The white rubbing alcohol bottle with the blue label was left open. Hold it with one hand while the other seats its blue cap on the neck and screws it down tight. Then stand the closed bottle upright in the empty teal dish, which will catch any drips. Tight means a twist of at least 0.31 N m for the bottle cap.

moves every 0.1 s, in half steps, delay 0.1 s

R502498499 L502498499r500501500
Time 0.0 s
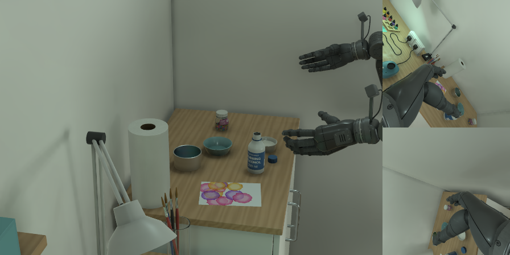C526 R594673737405509469476544587096t515488623i521606624m504606625r487607622l472604602e680728739 L569671603449517584581476554096t515512623i521394624m504394625r487393622l472396602e643729561

R494498487t500506501i500494501m500494500r500494500l500496502 L499502503t500496501i500505501m500505500r500505500l500503502
R482496471t500511501i500489501m500488500r500488500l500491504 L500506507498500501500
R470494450t500511501i500488501m500488500r500488500 L498510511t500496501i500505501m500505500r500505500l500503502
R460492435t500512500i500488500m500488500r500488500 L496510512498500501500t500495501m500501500r500503500l500503502
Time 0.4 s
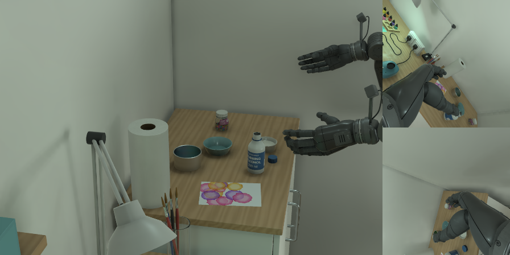C526 R592673733405509469476544587086t515496624i521597626m504598625r488598622l472598605e678728738 L569672604449517584581477554095t515508624i521399625m504398625r488398622l472398604e644730561

R457492430503500498500t500505501i500498500m500499500r500494500l501495502e445484470 L496510515498502501500t500488502i500505501m500502500
R457492430507498493500t501519500i500491500m500495500r500495500l501494503e441476475 L497512517t500496501i500501500m500501500
R466490443513494484500t500504500i500497500m500496500r500497500l500494503e444464485 L497514517497500499500t500492501i500504501m500503500
R475490461517492476500t500509500i500495500m500496500e444454497 L496516519496500501500t500505499i500498499m500501500
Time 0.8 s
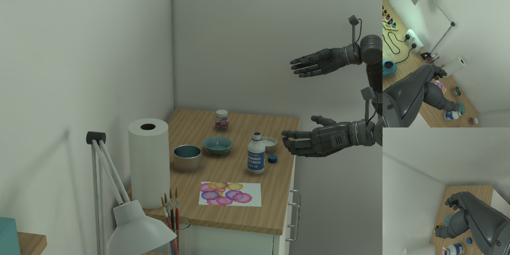C526 R582672718406514469477542588063t515511625i521587626m504591625r488589622l472592608e667725731 L568675608450518585582478553084t515501626i521403626m504400625r488400622l472401605e645731563

R483488473521490471500t501522496i500486499m500490499 L498516521497500502500
R486490476522488468500t500496500i500501500m500498500 L497518524497502502500
R483488475520484469500i500504500 L495518525497502502500i500499500
R483492475518482470500 L495520525496500501500
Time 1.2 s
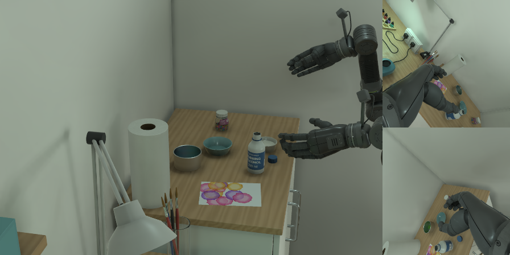C526 R578671711416541465477532592055t515514625i521584626m504585625r488587622l472589609e653711731 L567680613450520584582480553089t515505625i521401625m504401625r488400622l472401605e647733565

R483492475518480470500 L497522527495500503500
R482490474517480471500m500501500e467440508 L496524529495502503500
R480490475516476474500e475436520 L494524531496502501500
R481492476515474475500e480438521 L494522531496500501500
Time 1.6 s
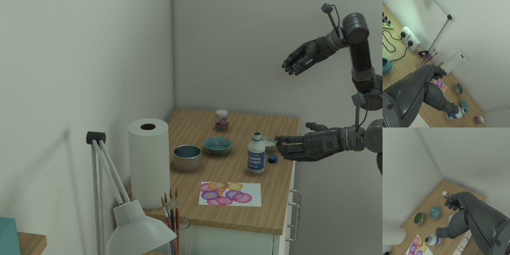C526 R574670705432562460469526592063t515508625i521586626m504586625r488587622l472589609e646699732 L565685619450522584583483553089t515505625i521401625m504401625r488400622l472401605e649735568

R481492476513472476500e485440520 L496524529495500503500
R483492475512470479500e489438522 L496524529495502503500
R483492475512468482500e494438526 L495524528497502502500
R483494475511466485500e497440524 L496524529496502501500
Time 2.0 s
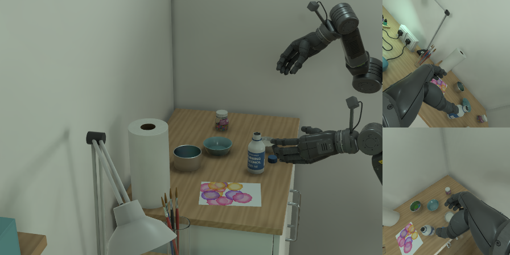C526 R571670701450574455456523587064t515508625i521586626m504586625r488587622l472589609e644689736 L564690624451524584584486553089t515505625i521401625m504401625r488400622l472401605e651737571

R484494477513466486500e499442523 L495524528496500501500
R484494477512464489500e499448516 L493522529495500503500
R484494480512464492500e495464503 L494524531495502503500
R485494479513464494500 L494524531495502503500
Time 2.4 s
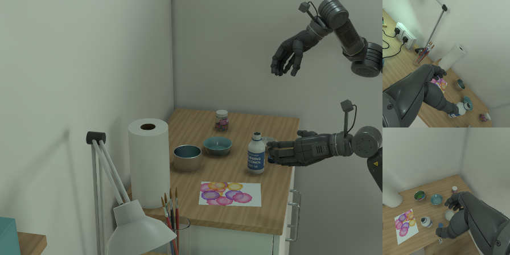C526 R567670695472583452435521573064t515508625i521586626m504586625r488587622l472589609e643675740 L562696631451526583584490553089t515505625i521401625m504401625r488400622l472401605e653739575

R484498477514464495500 L495526528496502501500
R484498477513462498500 L495524528496500501500
R485500479513462498500 L496524529496500501500e502500506
R486500480514464500500 L496524529495500503500e495494489
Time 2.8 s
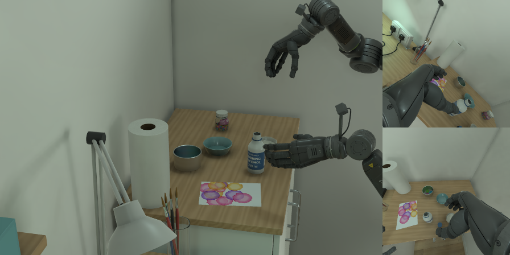C526 R564670691486588454420517557064t515508625i521586626m504586625r488587622l472589609e641673738 L561701637451528583585492553089t515505625i521401625m504401625r488400622l472401605e654740577

R487502482514464500500 L495522528495502503500e494494487
R489506481516464501500 L494524526496502501500
R490506482514464503500 L495522525496502501500
R490508485515466504500 L497520527497502502500e497500507
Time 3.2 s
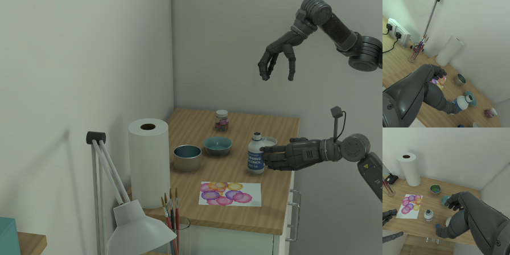C526 R562672687499593463406512533064t515508625i521586626m504586625r488587622l472589609e639670734 L559707643452531582585495552089t515505625i521401625m504401625r488400622l472401605e653739577

R490512490515464504500 L497518524497500502500e493496497
R492514491518466505500 L496516519497500502500e491494494
R495514493518466505500 L496516519e493496500
R498516497517466507500 L498514518497500502500
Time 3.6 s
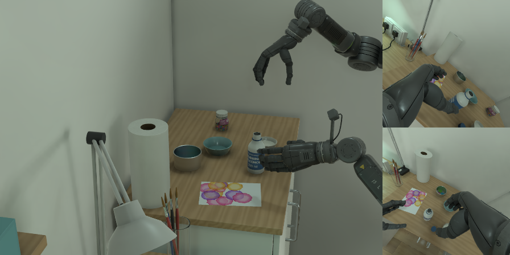C526 R560675686503596473401507512064t515508625i521586626m504586625r488587622l472589609e638669733 L558711648452532582586497552089t515505625i521401625m504401625r488400622l472401605e652738577

R499516503517466507500 L497512517
R502516506519466506500e502514499 L499510516497502499500
R503514505520466508500e500510500 L499510513497502499500
R504516502520468508500 L498510511e494498499
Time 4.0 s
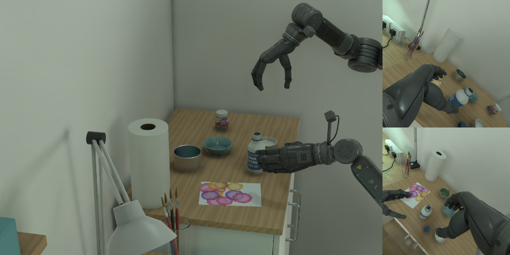C526 R559678687504599487401502487064t515508625i521586626m504586625r488587622l472589609e638671733 L557714651452534581586499551089t515505625i521401625m504401625r488400622l472401605e652739579

R505516507517474507500 L500508510498500501500e491494494
R505518511513480505500 L498504508e489492491
R507516510507488503500 L502502506e491494494
L502500503
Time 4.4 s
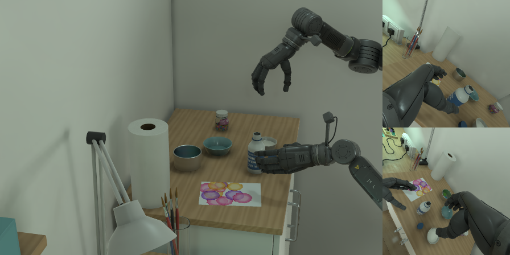C526 R560682689500600499405500470064t515508625i521586626m504586625r488587622l472589609e639672734 L557716653452534581586500551089t515505625i521401625m504401625r488400622l472401605e650738578

hold
hold
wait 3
R502496499 L502496499
R502494499 L503496498
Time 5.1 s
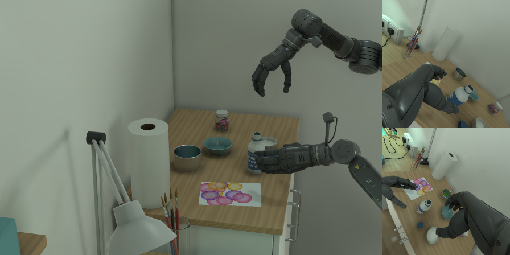C526 R560683689500600499405500469064t515508625i521586626m504586625r488587622l472589609e639673735 L557716654452534581586500551089t515505625i521401625m504401625r488400622l472401605e650737577

hold
hold
hold
R503498501 L494504516t500498500i500503500m500503500r500503500l500501500
L487512534t500496500i500505500m500505500r500505500l500502501e483494517
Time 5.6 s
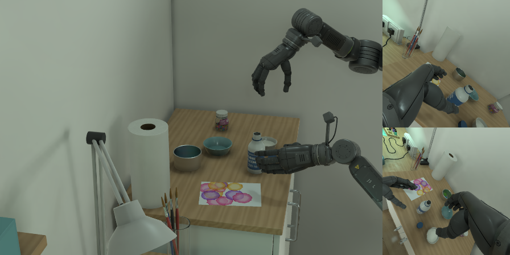C526 R560683689500600499405500469064t515508625i521586626m504586625r488587622l472589609e639673735 L557716653452534581586500551089t515505625i521401625m504401625r488400622l472401605e650737577

L481518547m500505500r500505500l500501500e467484513
L478522549t500497500i500504500m500505500r500505500l500502501e460476508
L479520546t500497500i500504500m500505500r500505500l501500500e463476513
L480518541t500497500i500504500m500505500r500505500l501504502e466480518
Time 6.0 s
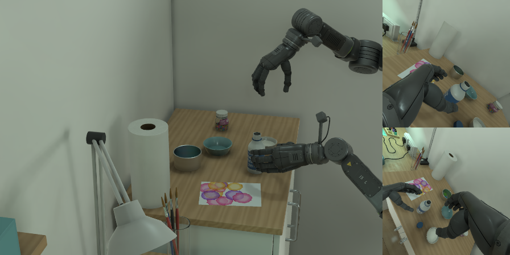C526 R560683690500600499405500469064t515508625i521586626m504586625r488587622l472589609e639673735 L553720662452534581586500551079t515501625i521406626m504407625r488406622l472403606e644735580

L482512537t500497500i500504500m500505500r500505500l501508503e475486524
L484510530t500497500i500504500m500505500r500505500l500502501e485490527
L487508524i500505500m500505500r500505500l500503501
L491506518t500497500i500504500m500505500r500505500l500507501
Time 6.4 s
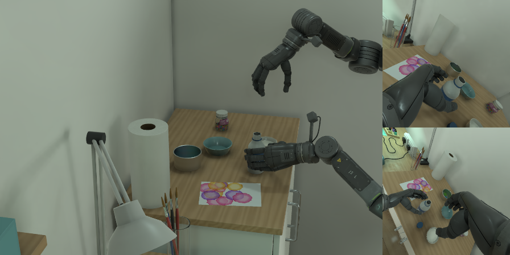C526 R560683689500600499405500469064t515508625i521586626m504586625r488587622l472589609e639673735 L548723670452534581586500551070t515497625i521412625m504413625r488412622l473409608e639731585

Li500505500m500505500r500505500l500508501
Lt500497500i500505500m500505500r500505500l500506500
Li500505500m500505500r500505500l500505500
Lt500497500i500505500m500505500r500505500l500505500
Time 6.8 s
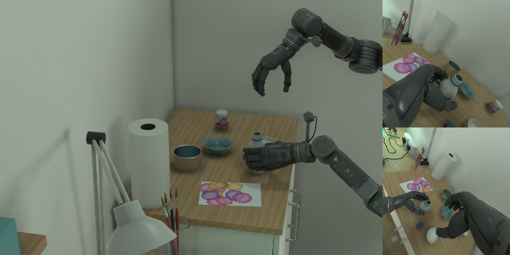C526 R560683690500600499405500469064t515508625i521586626m504586625r488587622l472589609e639673735 L547725673452534581586500551059t515494625i521419625m504420625r488419622l473416609e639731588

L502498499t500497500i500505500m500505500r500505500l500505500
Lt500497500i500505500m500505500r500505500l500505500
Lt500497500i500505500m500505500r500505500l500505500
Lt500496500i500505500m500505500r500505500l500505500
